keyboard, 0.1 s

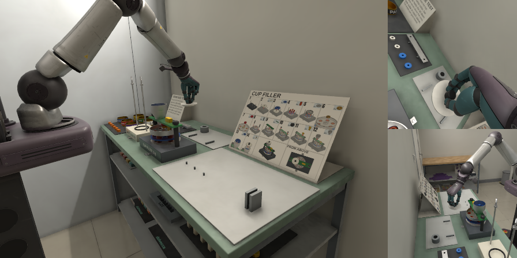R -33 159 1086, 1 100 1, 47 -1 88, 14, tips 15 31 124, 24 59 126, 7 60 125, -10 43 56, -22 42 51. Base. Camera 382, -1 28 96, 100 5 0

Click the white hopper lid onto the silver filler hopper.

> a20 r10 s8 x14
